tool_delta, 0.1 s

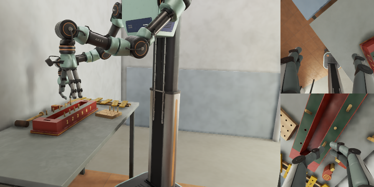R -493 328 1449, 18 98 -1, -92 16 -35, 13, tips 0 -16 145, 12 15 147, -12 15 146. L -276 167 832, 0 100 0, -64 0 77, 126, tips 0 75 145, 12 -74 147, -12 -74 147. Base. Camera 1222, 0 20 98, 100 -2 0

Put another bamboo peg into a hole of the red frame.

R500499509500500500501t500499501i500500500m500500500 L500500500 B500500500
